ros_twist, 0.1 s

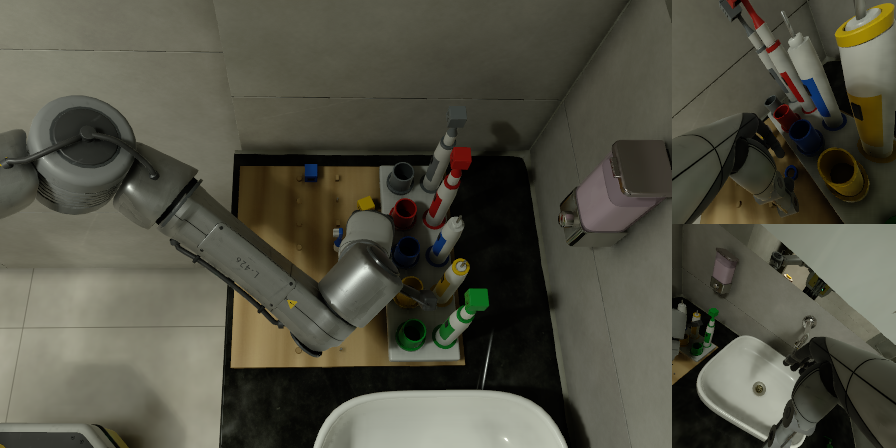R 619 61 388, 0 0 -100, 100 0 0, 104, tips 9 -10 133, 25 112 135, 7 113 135, -11 113 131. L 718 456 33, 0 -1 -100, -15 -99 1, 18, tips 16 -27 122, 18 -75 124, 7 -47 80, -11 -44 71. Camera 622 135 926, 4 39 -92, 100 0 5

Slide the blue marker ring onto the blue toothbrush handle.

right_twist: {linear: {x: 0.000, y: 0.000, z: 0.000}, angular: {x: 0.00, y: 0.00, z: 0.00}}
right_gripper: {position: 0.104}
right_thumb: {thumb_x: 0.000, thumb_y: 0.000, thumb_z: 0.000}
right_index: {index_x: 0.000, index_y: 0.000, index_z: 0.000}
right_middle: {middle_x: 0.000, middle_y: 0.000, middle_z: 0.000}
right_ring: {ring_x: 0.000, ring_y: 0.000, ring_z: 0.000}
left_twist: {linear: {x: -0.003, y: -0.002, z: -0.049}, angular: {x: 0.00, y: 0.00, z: 0.00}}
left_gripper: {position: 0.016}
left_thumb: {thumb_x: 0.000, thumb_y: -0.015, thumb_z: 0.000}
left_index: {index_x: 0.000, index_y: 0.020, index_z: -0.005}
left_middle: {middle_x: 0.000, middle_y: 0.000, middle_z: 0.000}
left_ring: {ring_x: 0.000, ring_y: 0.000, ring_z: 0.000}
